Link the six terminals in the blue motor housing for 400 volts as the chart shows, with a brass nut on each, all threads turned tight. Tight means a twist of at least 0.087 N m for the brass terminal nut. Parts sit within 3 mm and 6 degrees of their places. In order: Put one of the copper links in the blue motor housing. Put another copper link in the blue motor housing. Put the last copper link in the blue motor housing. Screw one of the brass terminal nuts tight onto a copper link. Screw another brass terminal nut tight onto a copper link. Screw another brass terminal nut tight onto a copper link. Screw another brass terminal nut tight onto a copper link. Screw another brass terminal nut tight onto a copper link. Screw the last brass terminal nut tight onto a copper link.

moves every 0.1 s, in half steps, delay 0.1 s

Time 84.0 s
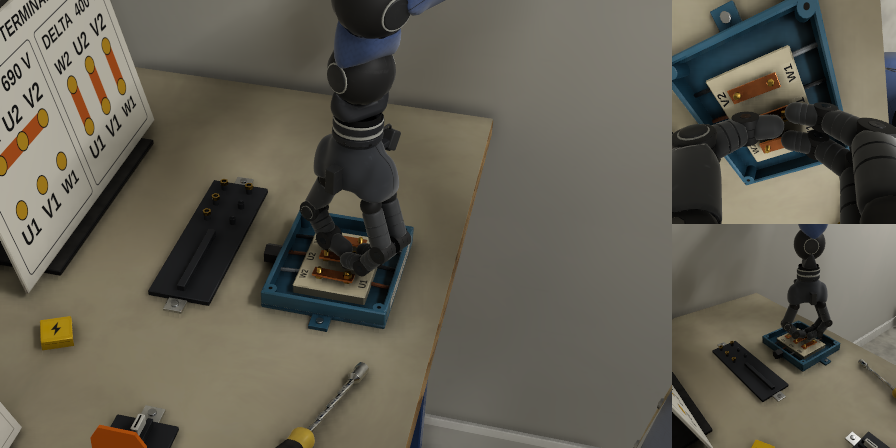C537 R508725521497600497571500430000t500488659i515510660m485508659e600598569

R497496503500598500500e506516505
R499496501501598501500
R500496503501598501500
R500496503500598500500e500514503
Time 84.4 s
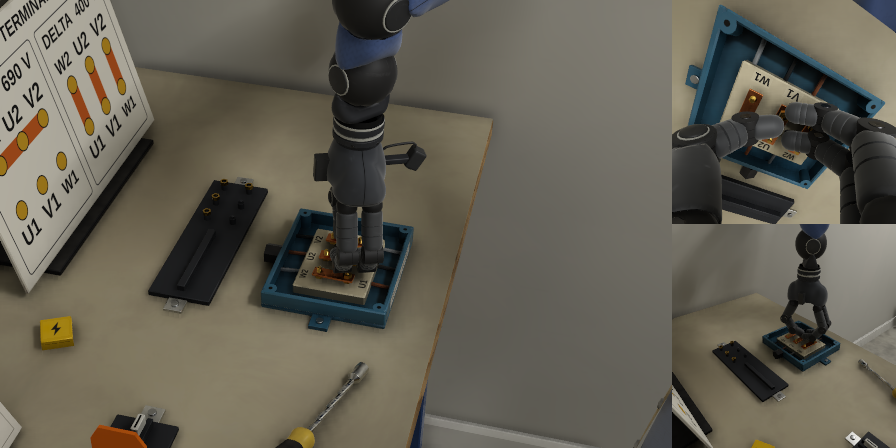C537 R507725522495600500508500400000t500488659i515510660m485508659e600601569

R502496504500598500500
R503496503500596500500
R504496501500598500500e496512502
R504496501501598499500
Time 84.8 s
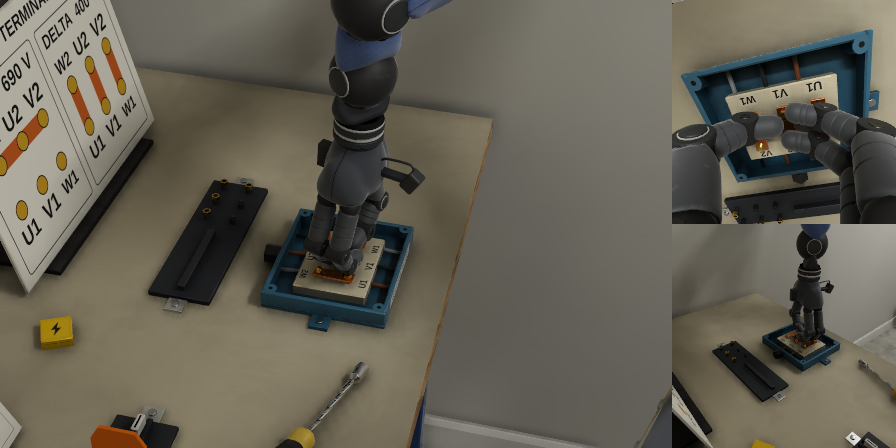C537 R508725523496600502442500419000t500488659i515510660m485508659e600604570

R504496498501598499500
R504496498500598500500e494514500
R506496497500598500500
R506496497500598500500e499510501
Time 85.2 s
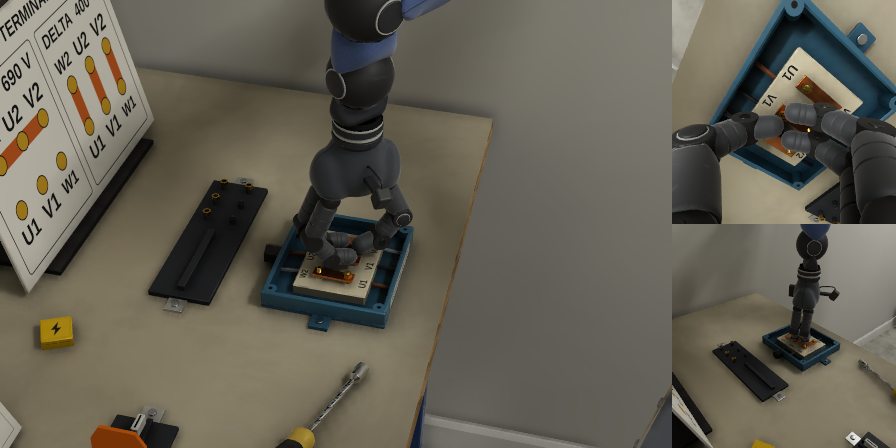C537 R509725524499600504403500476000t500488659i515510660m485508659e598605570

R507496496501596499500
R505496494501586499500e494476495
R504496496500572500500e487442482
R501496496501544501500
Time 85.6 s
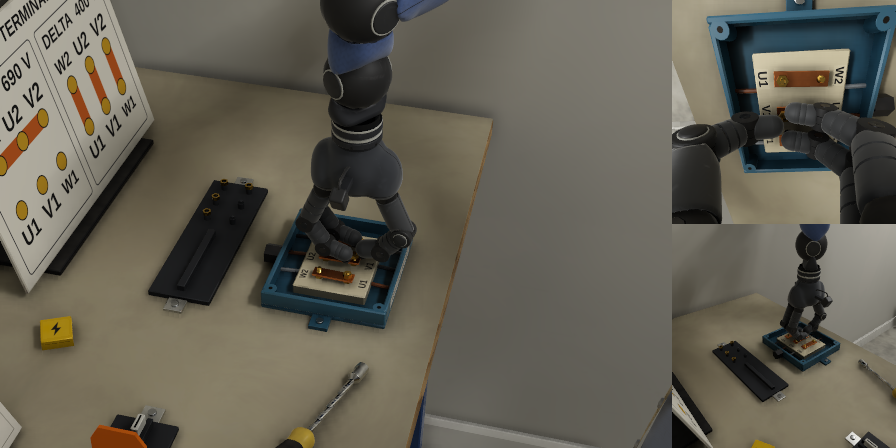C537 R510725524502600504409500542000t500488659i515510660m485508659e597605570

R501496496500518500500e497482494
hold
hold
R500494497i500498499
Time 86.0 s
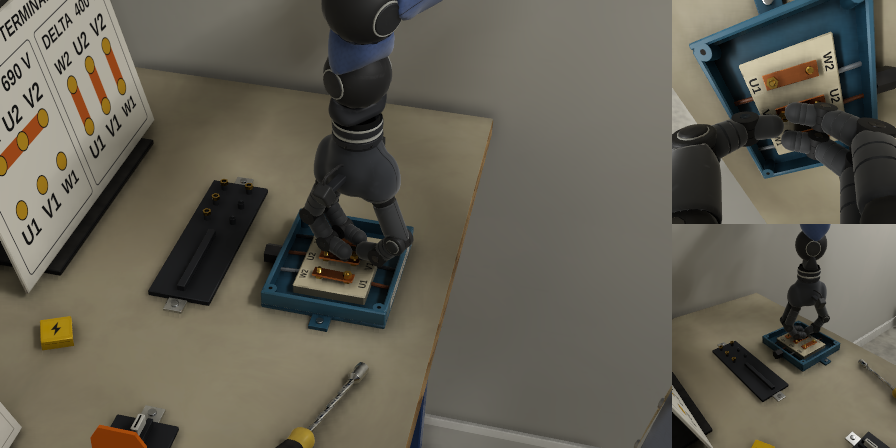C537 R510725524502600503420500559000t500488659i515510660m485508659e596598568

R500492497500494500500t500501500i500499500
R499492499500464500500t500499500i500501500m500501500
R496490499500428500500t500498500i500502500m500502500e503490497
R496492499500408500500t500496499i500503499m500504500e500484494
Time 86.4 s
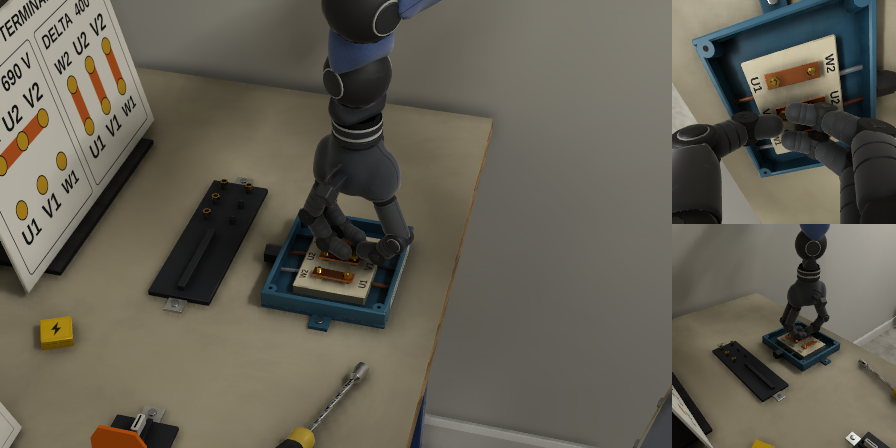C537 R510725524502600503414500551000t500488660i515511661m485508659e596598568

R494492497500402500500t500497499e501486496
R494498497500400500500i500502500e506492500
R494500497500400500500i500501500m500502501
R496498496500402500500e508492500
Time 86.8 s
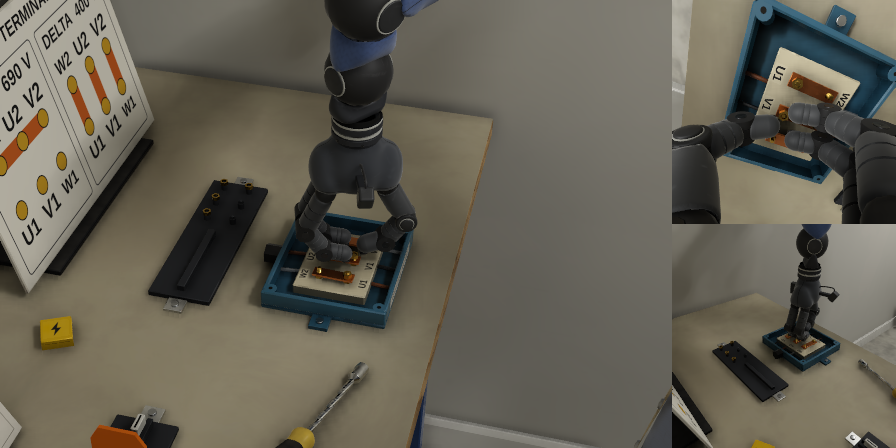C537 R509724524499600504401500484006t500484659i515513660m485512659e596594567

R497496494500404500500
R496496493500404500500m500501501e508488500
R497498492500404500500e504490498
R498498493500402500500t500501500e508488500
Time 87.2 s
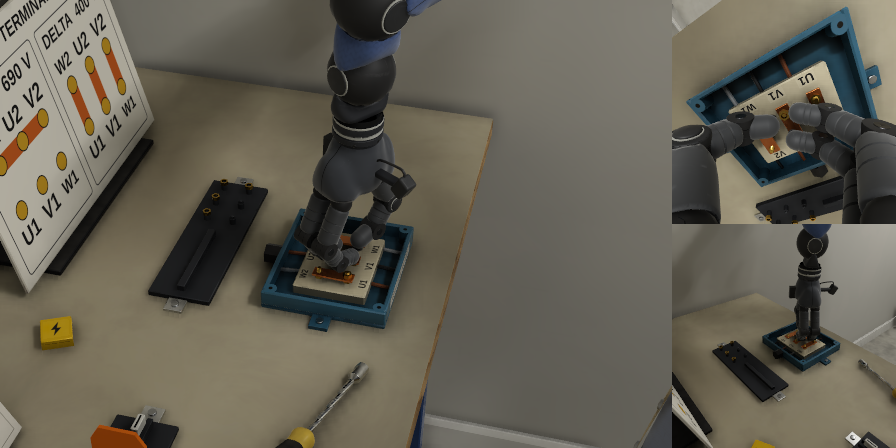C537 R508724523497600503434500425007t500484659i515514660m485513660e597592566

R498496493499402501500
R500496492500400500500e504494498
R500498492500398500500e497488494
R501498490500398500500
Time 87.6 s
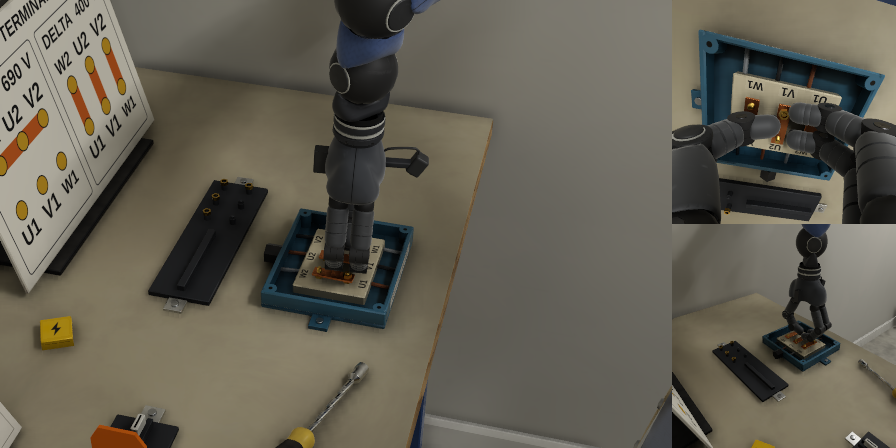C537 R507724522495600500500500400006t500485659i515514660m485514660e597589565

R503496491500398500500e500486494
R505498494500400500500e500484494
R505496494500398500500e496484493
R505498494499398499500e491484492
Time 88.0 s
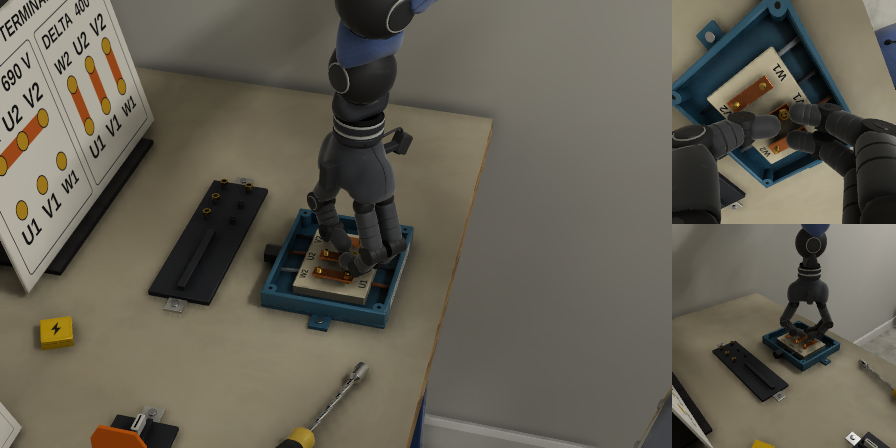C537 R508724521496600498567501425006t500485659i515514660m485514660e597585564

R505496494500400500500e490484490
R504496496500398500500e490482490
R506496497500398500500
R507498498500400500500e487480488
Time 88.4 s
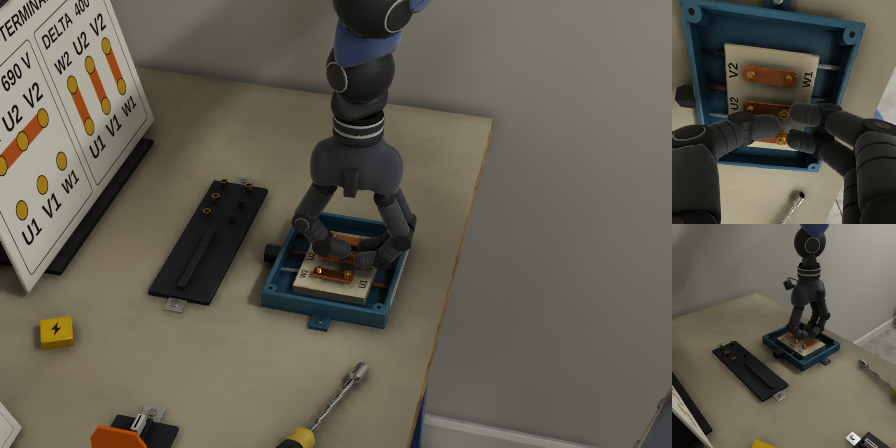C537 R509724520499600496599500490006t500485659i515514660m485514660e594581561

R507498501500400500500
R506496500500398500500e483476484
R506498500499400499500
R504496501500400500500e482476481
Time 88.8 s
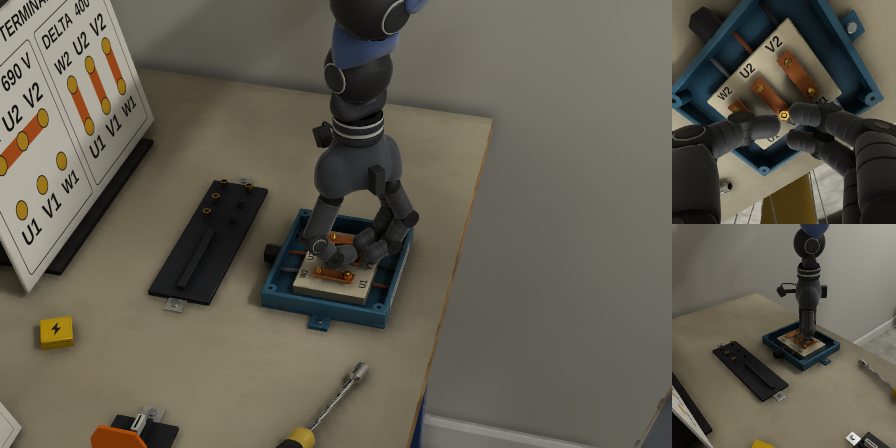C537 R510724521502600497581500559006t500485659i515514660m485514660e591576558

R504498504500398500500
R502498504500398500500e480478481
R502498504500404500500
R500500503500416500500e503522514
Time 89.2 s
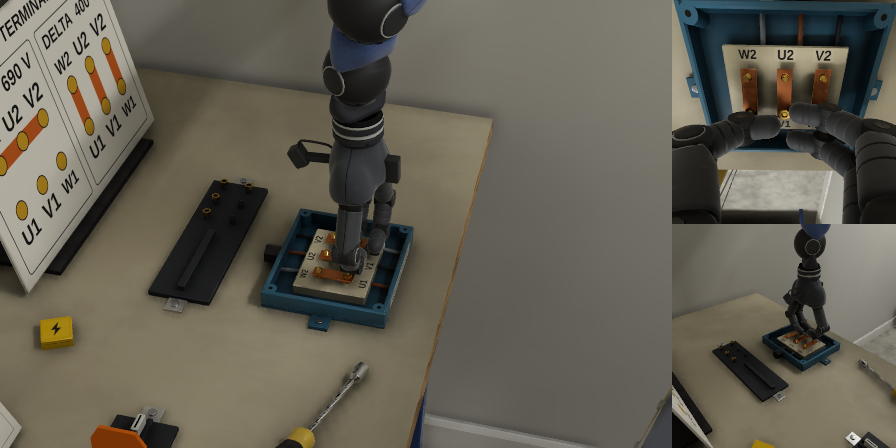C537 R511724522504600499521500598006t500485659i515514660m485514660e587570554

R500502500500434500500e519556535
R500502500499462499500
R500498500e507518512
Re502510507
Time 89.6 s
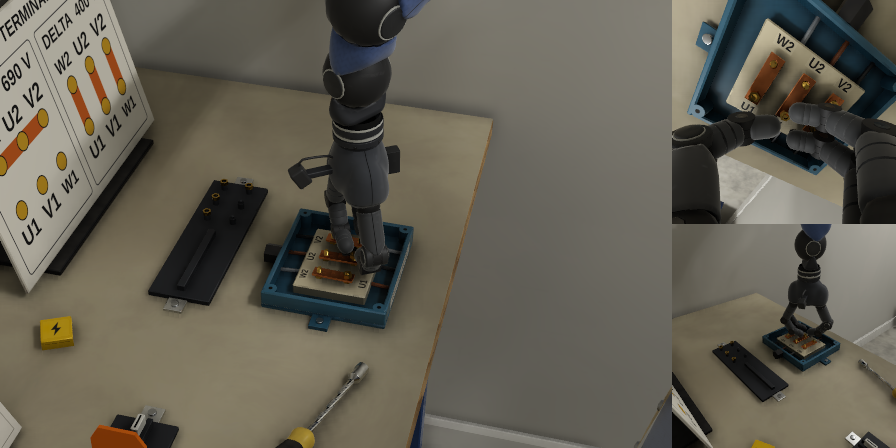C537 R511725523504600501474500596006t500485659i515514660m485514660e589575557

hold
hold
R500498497501502501500t500505500i500495500m500495500e506514508
R500498497501504501500e507524512
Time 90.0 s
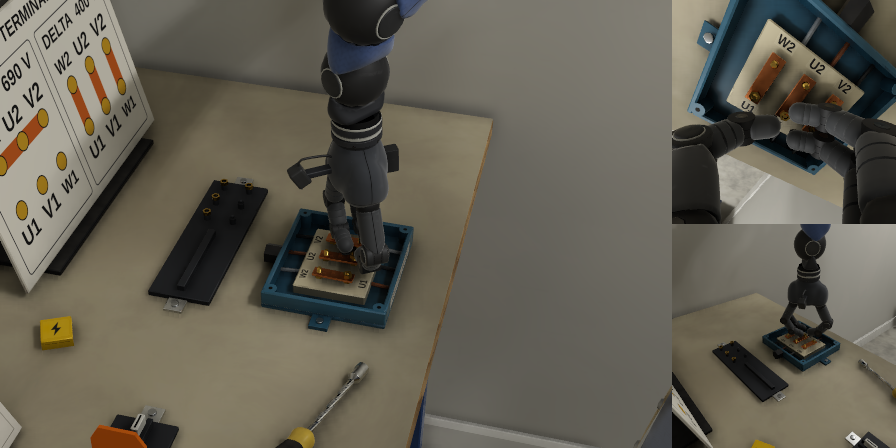C537 R511725522505600501473500596006t500485659i515514660m485514660e589576558

R501498496500506500500i500495500m500495500e510528515
R501498496500512500500t500502498i500497498m500499499e510536518
R500498494500534500500t500507494i500493495m500495496e519558529
R500498494500558500500t500510492i500490493m500493495
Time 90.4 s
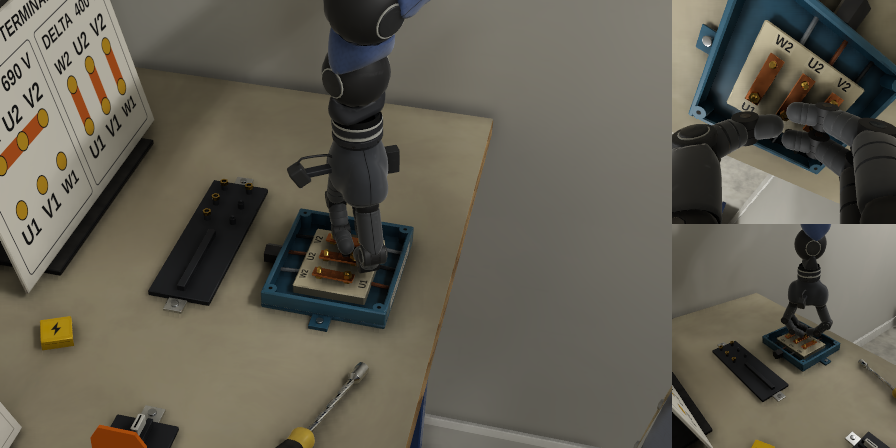C537 R511725522504600501478500598000t500488659i515512661m485509660e591581560

R500498494500580500500t500508495i500491495m500495497
R498496493501594499500t500509494i500490494m500497498
R498496493501600499500t500511493i500489493m500498499
R498498493501602501500t500512492i500487492m500496498
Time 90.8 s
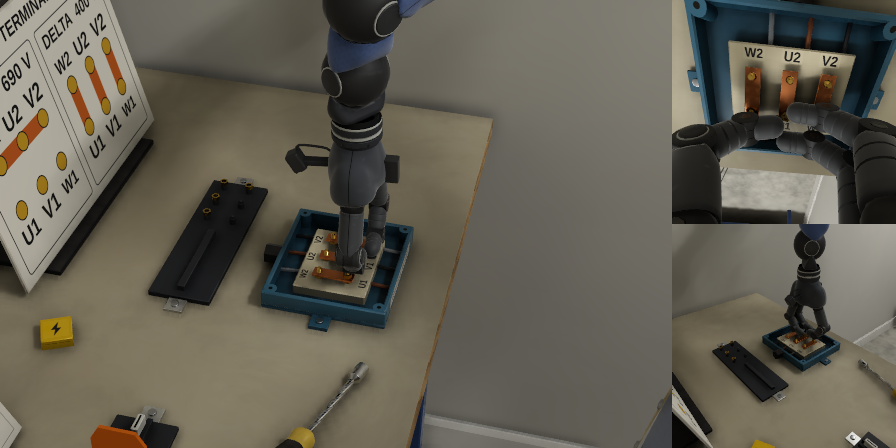C537 R511725521504600498530500595000t500488658i515512661m485504656e594590565

R497498494501602501500t500513491m500496498e516524512
R497496494500604500500t500515491i500485492m500495498
R497496494501602499500
R497498494501600499500i500484491e514524511
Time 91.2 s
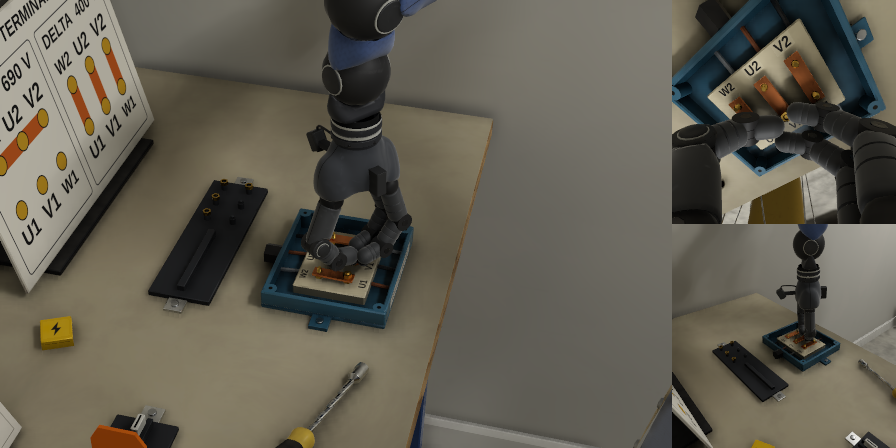C537 R510725520502600496586500550000t500489658i515512661m485502656e597595567

R498498496503600500500
R498498496501598501500e514520508
R498498496500596500500
R498498496500594500500e504504501
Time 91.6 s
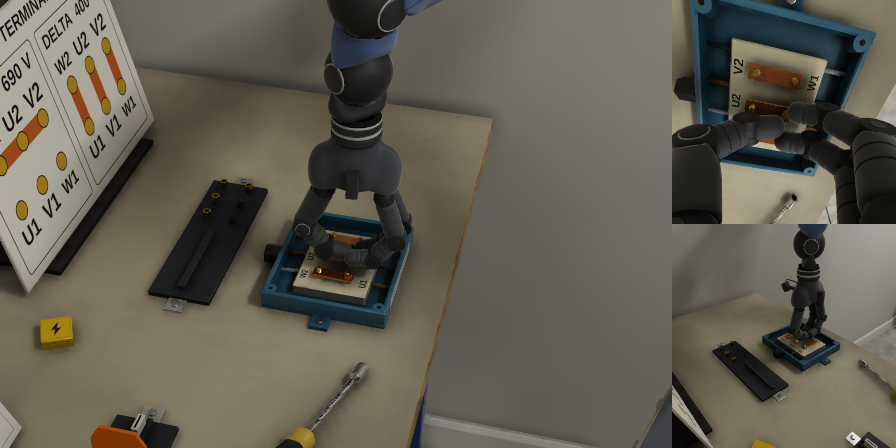C537 R508725520499600496598501481000t500489659i515512661m485501656e599599569

R497498497501596499500
R497498497501598499500e500506503
R499498499500598500500
R500498497500598500500e506512505
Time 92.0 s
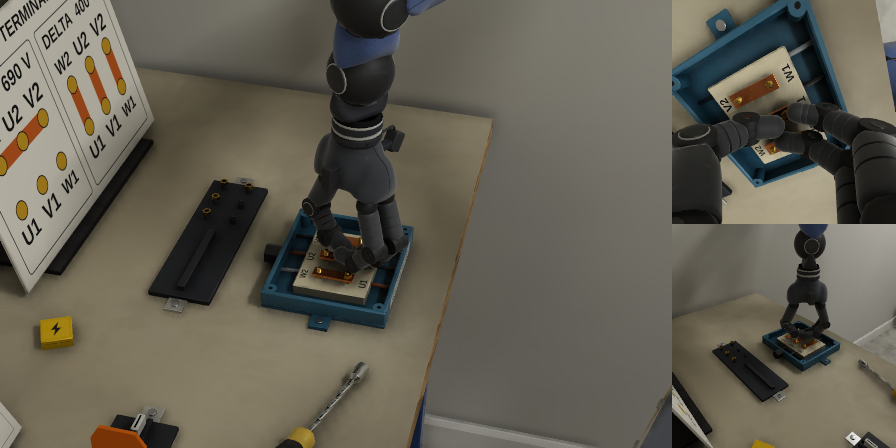C537 R508725521497600498564500423000t500489659i515512661m485501656e600600569

R500498497500598500500
R500498497500598500500
R500498497500598500500e497516503
R500498497500598500500
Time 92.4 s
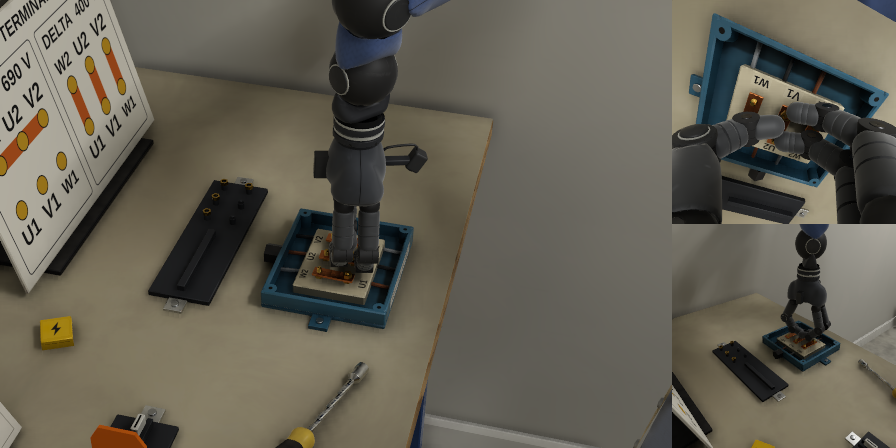C537 R508725523495600500499500400000t500489659i515512661m485501656e601603570

R500498497500598500500e496512502
R500498497500598500500
R501498496500598500500e497510503
R501498496500598500500
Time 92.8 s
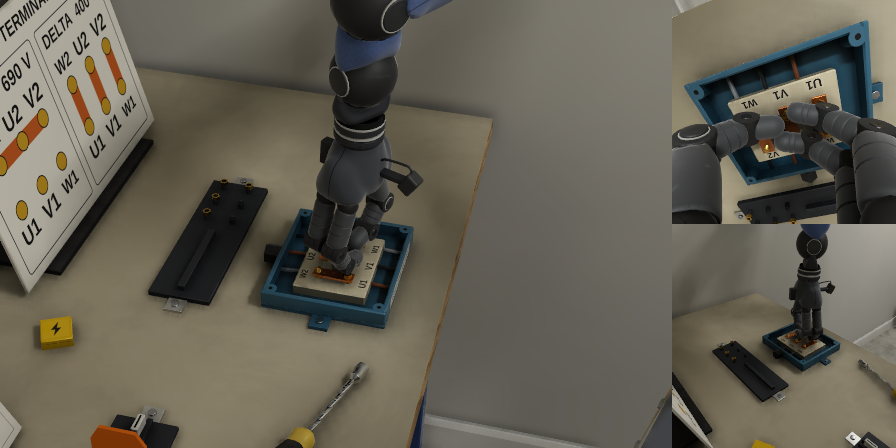C537 R508725524497600503434500425000t500489659i515512661m485501656e600605570

R501498496500598500500
R501498496501598501500e496514502
R501498496501598501500
R501498496500598500500e496512502
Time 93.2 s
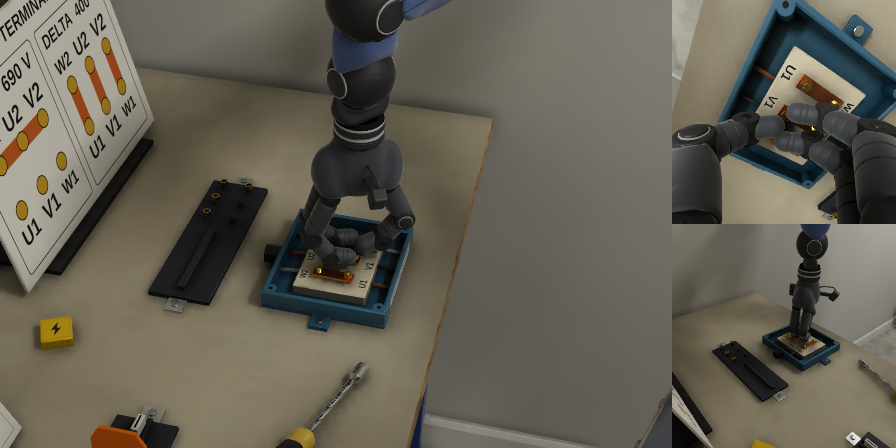C537 R510725524499600504401500486000t500489659i515512661m485501656e599607571

R500498494500592500500e496492499
R500498494501578501500e493460490
R498498496501556501500e491464489
R497498497500528500500
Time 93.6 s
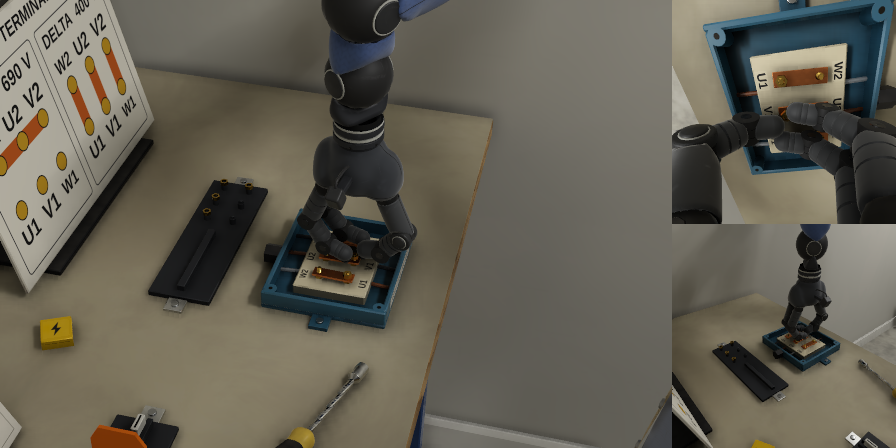C537 R511725524502600504413500549000t500489659i515512661m485501656e597604570

hold
hold
R496496499t500512493i500486492
R496494499501494501500t500505497i500495497m500499499
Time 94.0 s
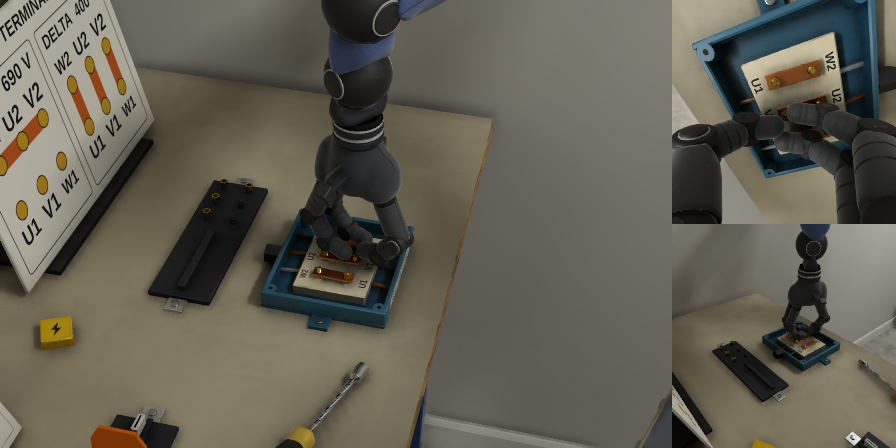C537 R511725523503600503420500559000t500489659i515512661m485501656e597602569

R494494500501462501500t500499500i500501500m500501500
R494492500500426500500t500498500i500502500m500502500e503486497
R493492499500404500500t500497500i500504500m500504500e506480497
R493492499500398500500t500496500i500505500m500505500e506484497
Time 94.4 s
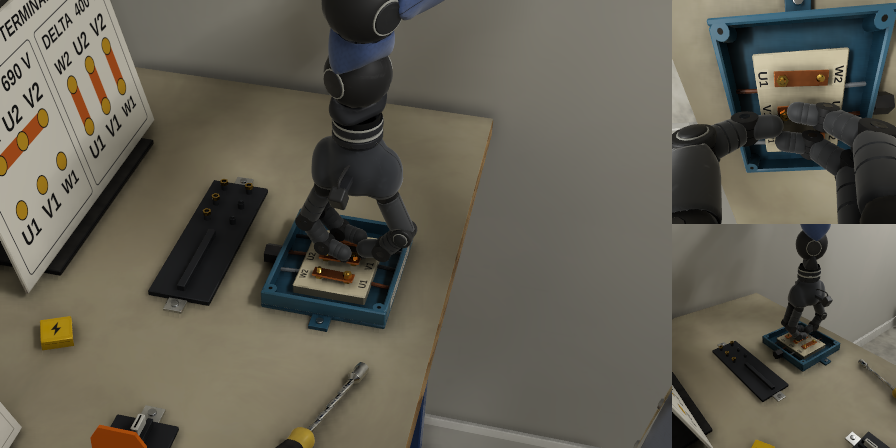C537 R510725524501600504404500529000t500487659i515513662m485503656e597601569

R494496497500398500500i500502500m500506501e504492498
R494498497500398500500t500499499i500500499m500507502
R494498495500400500500m500506503e506492500
R494498495500400500500m500505503e508488500
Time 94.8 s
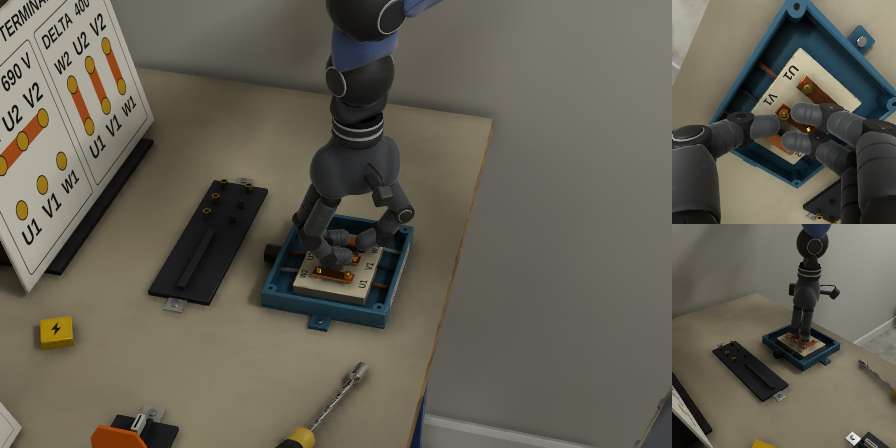C537 R509724524498600504409500458006t500484659i515516661m485510657e597598568

R496496493500398500500i500499499e508490500
R497496492500400500500m500502501e508494500
R497496492500400500500e508492500
R500498492500400500500e508490500
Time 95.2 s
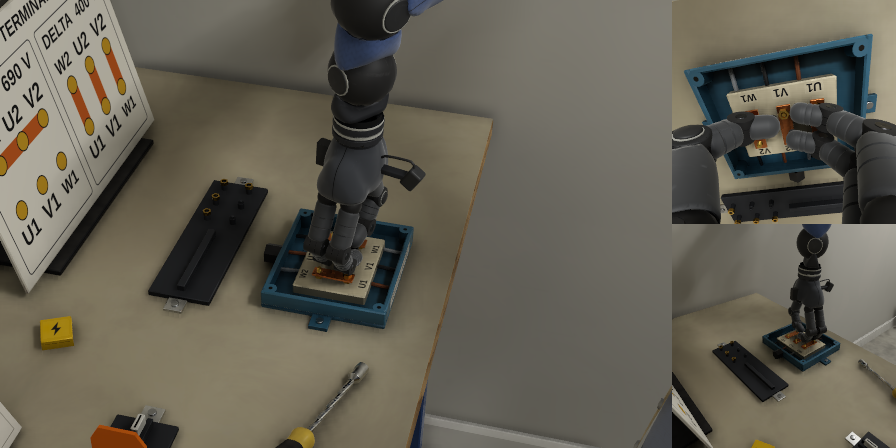C537 R508724523496600502461500408007t500484658i515515660m485513660e598595567

R500498492499400499500
R501498490499400499500e500490497
R501498490500398500500e504486498
R504496493500398500500e503486497
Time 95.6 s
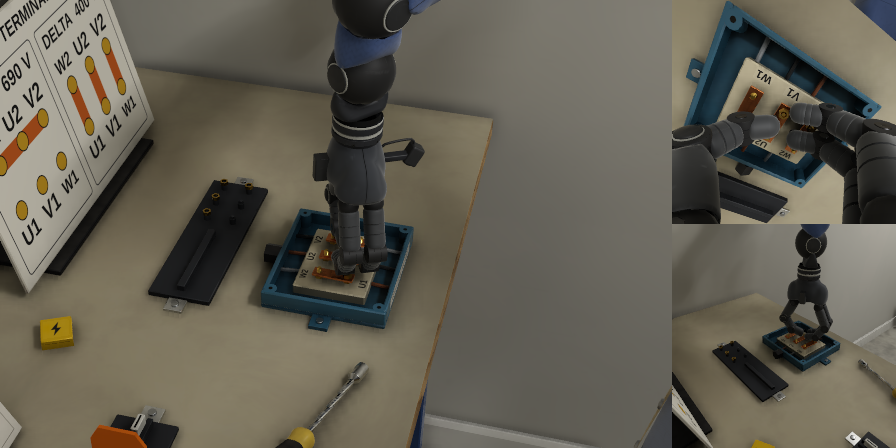C537 R507724521496600499531500405007t500484658i515515660m485514660e598592567

R504496493500398500500e498488496
R504496493500398500500e497486494
R505498494500400500500e497484494
R507498496499400499500e493484493
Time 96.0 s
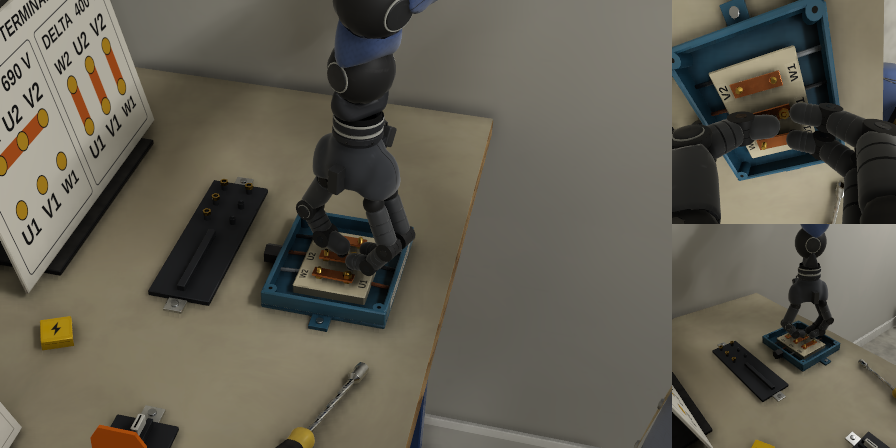C537 R508724520498600497587500451007t500484658i515515660m485514660e597588565

R506496497499400499500e491482492
R506496497500400500500
R507498498500400500500e488480489
R506498500500400500500
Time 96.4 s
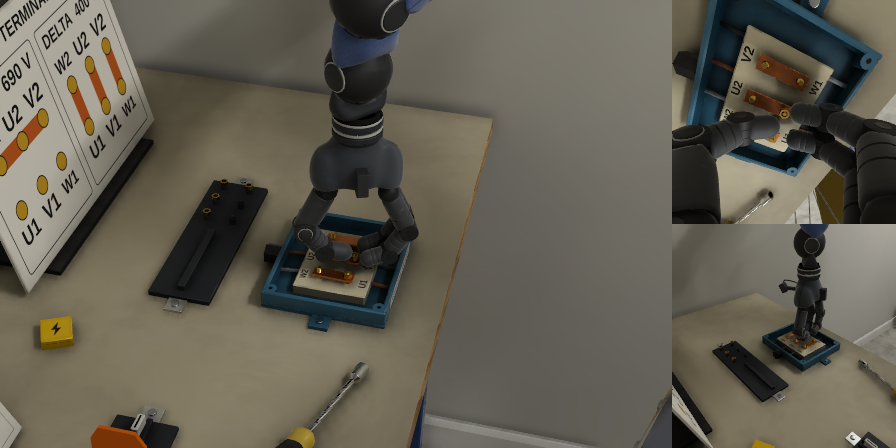C537 R510724520501600496598500521007t500484658i515515660m485514660e595584563

R504496501500400500500e487478488
R506498503500400500500
R504498504500398500500e485478486
R503500503499398499500
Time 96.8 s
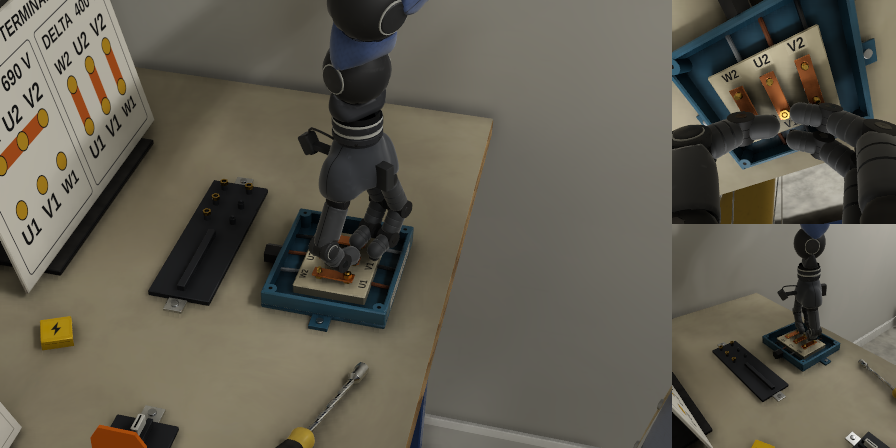C537 R511724521503600498559500581007t500484658i515515660m485514660e592579560

R501500501499408499500e492506500
R501502501500422500500e509546522
R501502501500448500500e519550529
R501500501500476500500
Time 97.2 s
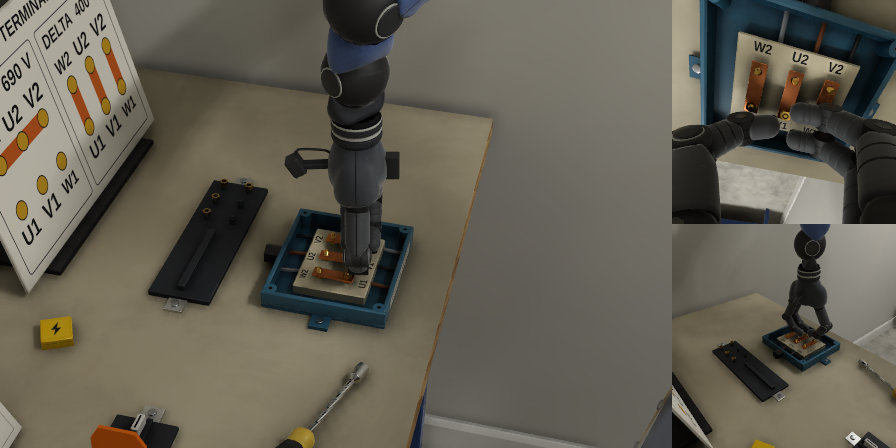C537 R511725522504600500501500600007t500484658i515515660m485514660e591580560

hold
hold
Rt500501500i500499500m500499500
R500498497500502500500t500505500i500495500m500495500e507518510
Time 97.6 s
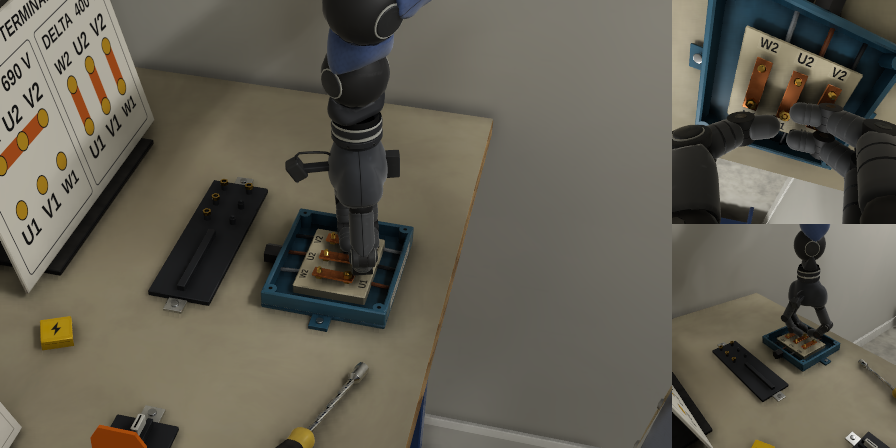C537 R511725522505600500496500600007t500484658i515515660m485514660e592583562

R500498497500504500500i500495500e509528514
R500498497500508500500t500504500i500495500m500495500e510532515
R500498497500514500500t500501498i500497498m500499499e507530512
R500498494501534501500t500507495i500493495m500495497
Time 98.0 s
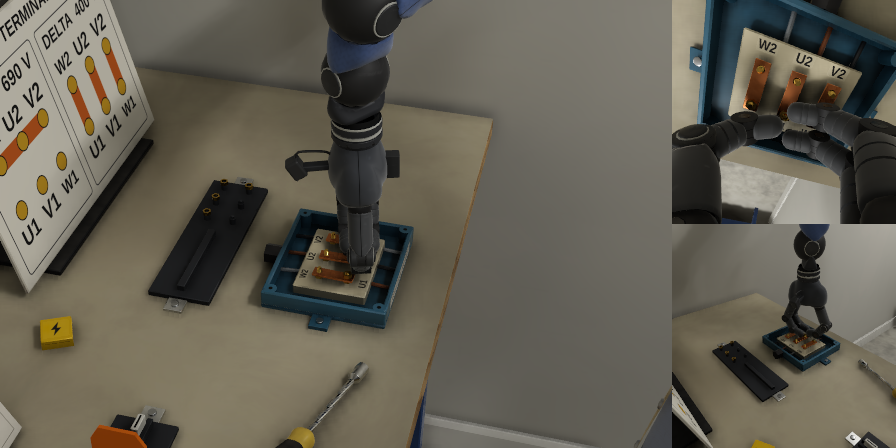C537 R511725522504600500500500600001t500487659i515512661m485509660e593587563

R498498493501558501500t500513491i500489492m500492494
R498498493500582500500t500514490i500487492m500491494
R498496493500596500500t500515491i500485492m500493496e510526510
R497498494500600500500i500484492
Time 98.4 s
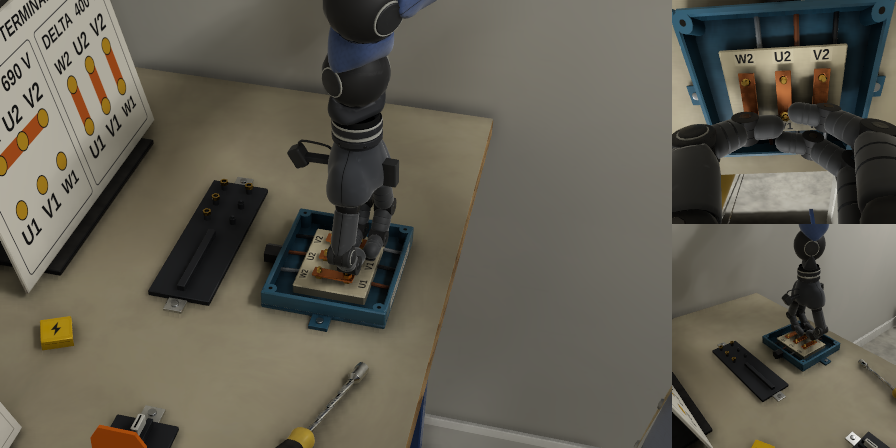C537 R511725521504600498544500590000t500488658i515513661m485502655e595592566

R496498493500602500500t500515490
R497498494500604500500i500483491m500495498e513524509
R496498496501602499500t500515490i500482491
R496498496501602499500
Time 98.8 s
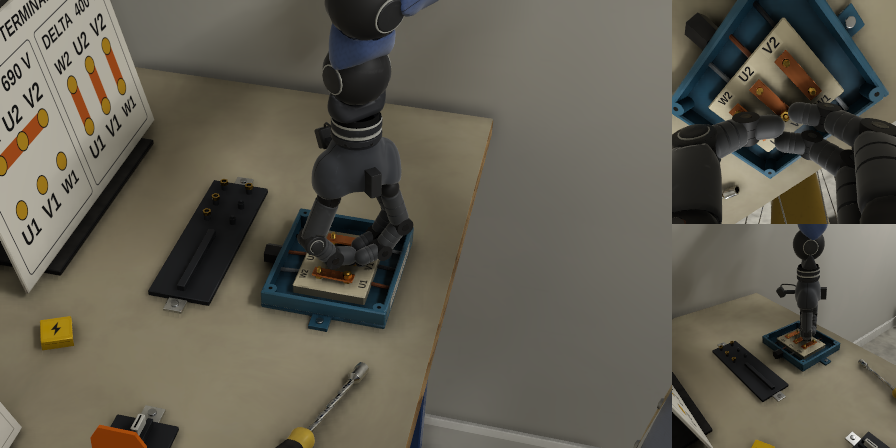C537 R510725520501600496593500537000t500489659i515513661m485501656e597596568

R496498496501598501500e517524511
R497500497501596501500e511508505
R497500497500594500500e509502503
R496500499500596500500
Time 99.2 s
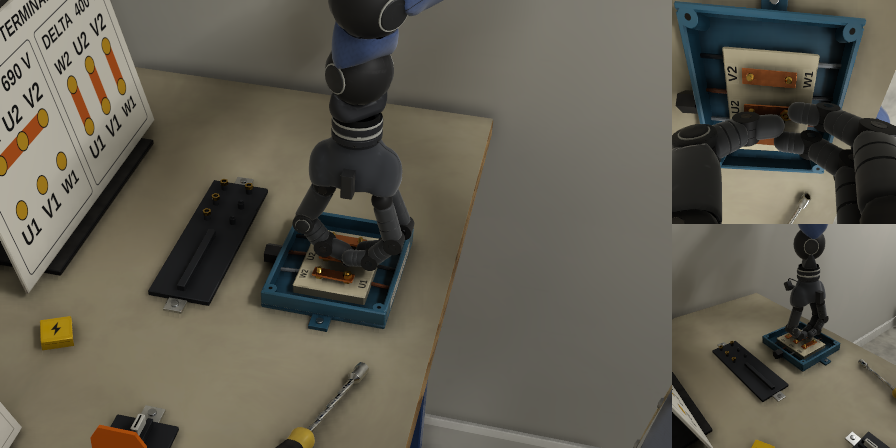C537 R508725521498600496595500468000t500489659i515513662m485501656e599599569

R496500499500598500500
R499500499500598500500e507520507
R499500499500598500500
R499500499501598501500e500516503
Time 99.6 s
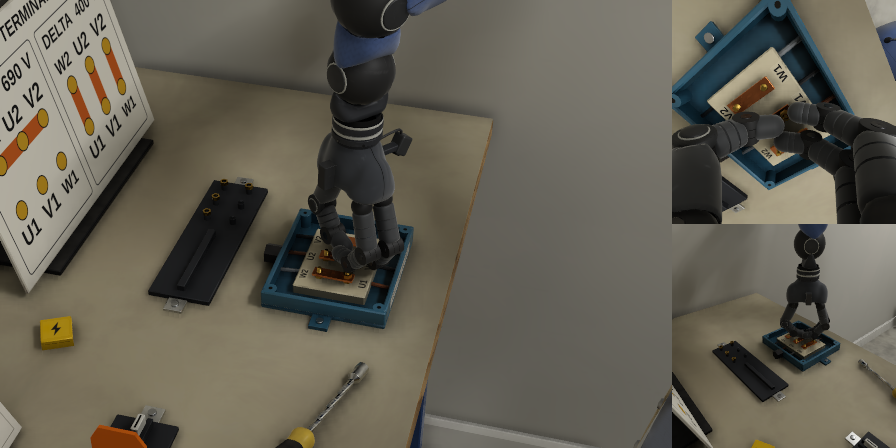C537 R508725522496600498551500414000t500488659i515513662m485501656e600601570

R500500500501598501500
R500500500500596500500
R500500500500598500500e496514502
R500500500500598500500
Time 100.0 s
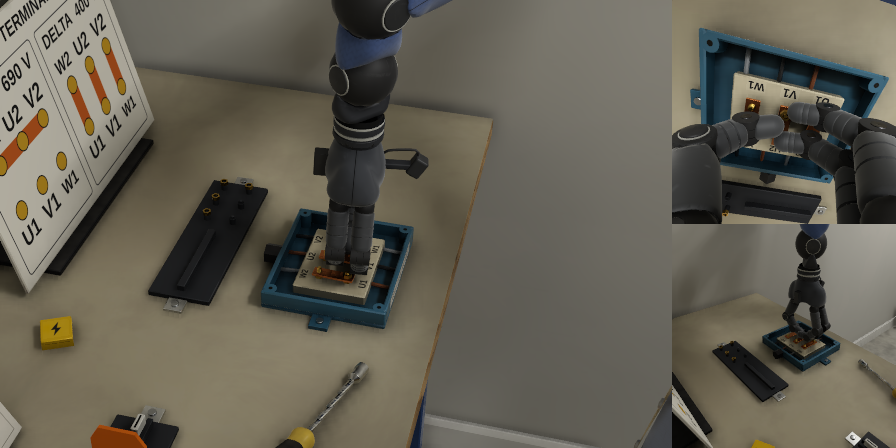C537 R508725523496600501483500401000t500488659i515513662m485501656e601604570

R501500499500598500500
R501500499500598500500e496514502
R501500499501598499500
R503500497503598500500
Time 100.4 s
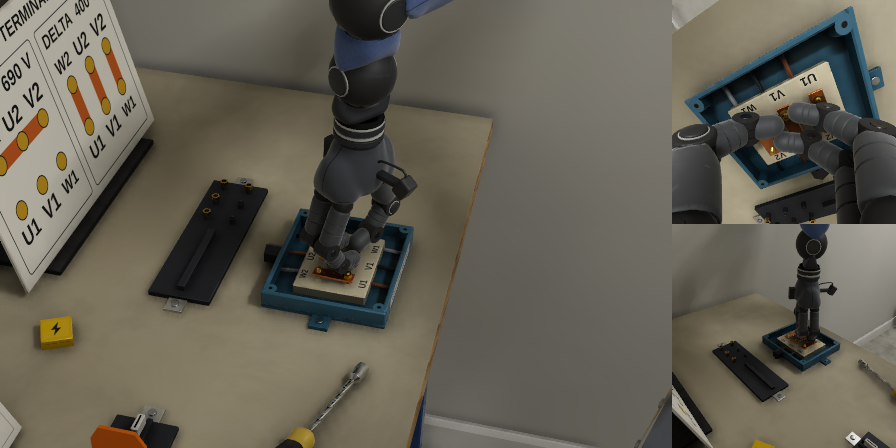C537 R508725524497600503423500436000t500488659i515513662m485501656e600606571

R503500497501598501500e496512502
R503500497500598500500
R503500494500596500500e496510502
R503500494500594500500e494496497
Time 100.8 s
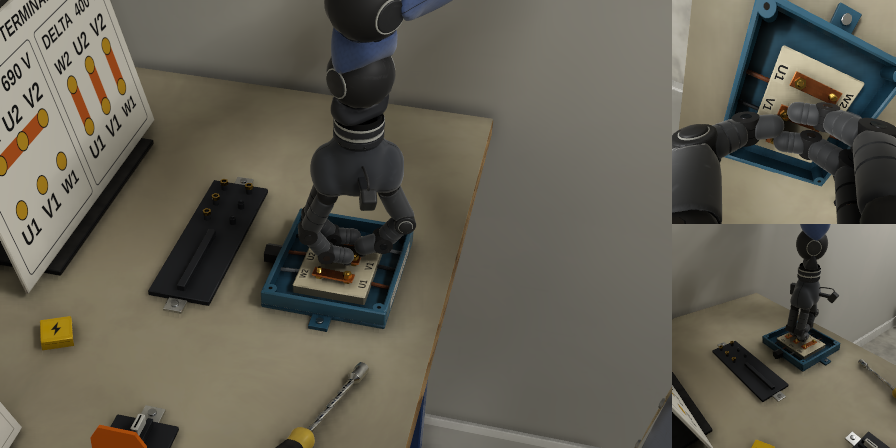C537 R510725524500600504400500501000t500488659i515513662m485501656e599608571

R503500494501586499500e488470492
R503500494501578499500e481444482
R500500494503554500500e485446483
R498500496500524500500
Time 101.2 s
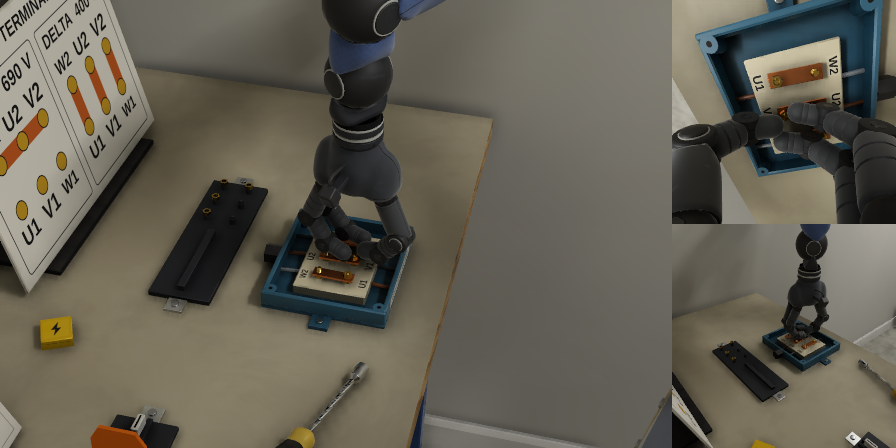C537 R511725524502600504418500557000t500488660i515513662m485501656e597601569

hold
hold
R497498497t500512492i500487493m500497498
R497496497501494499500t500504498i500496498m500499499
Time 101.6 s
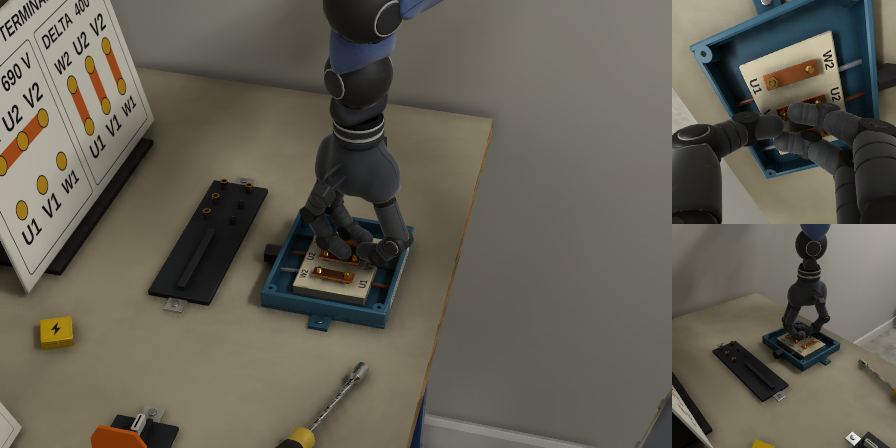C537 R511725523502600503421500561000t500488659i515513662m485501656e596598568

R496494499500462500500t500499500i500501500m500501500e500490497
R494492500500426500500t500497500i500503500m500502500
R494492500500406500500t500496500i500505500m500504500
R494494497500400500500t500496500m500508501e503488497
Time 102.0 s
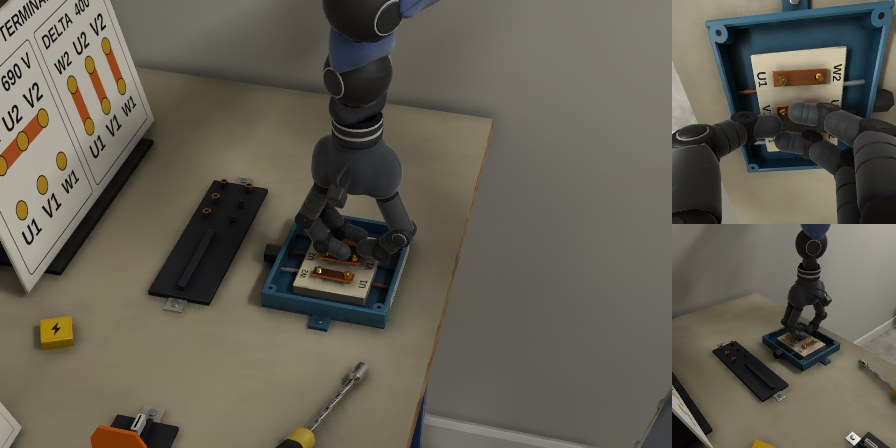C537 R510724524501600504405500531000t500486660i515514662m485502656e596596567

R494496497500400500500t500498499i500500499m500509502
R494496497500400500500m500508503e503488497
R496498496500400500500m500505502
R496498493500402500500t500501500m500503502e507488498
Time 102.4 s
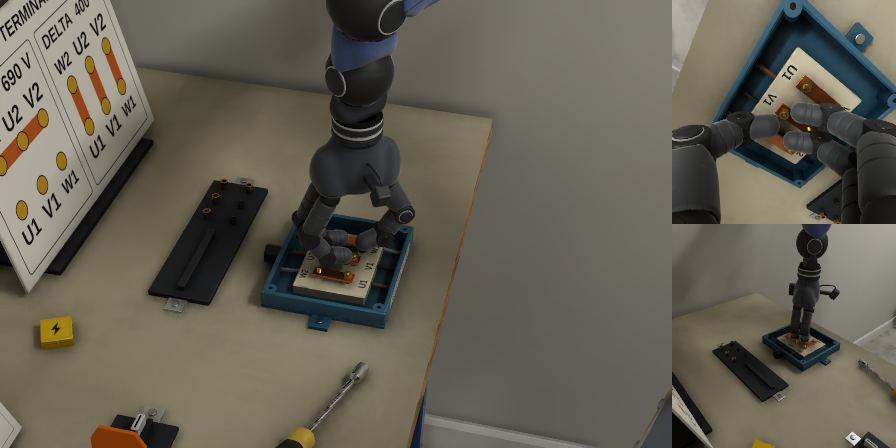C537 R509724524499600504408500460007t500484659i515516661m485511658e596593566

R496498493499402501500i500499499m500502501e506492497
R496496493500402500500e508490500
R497496492500400500500e504490498
R500498492500400500500e503490497
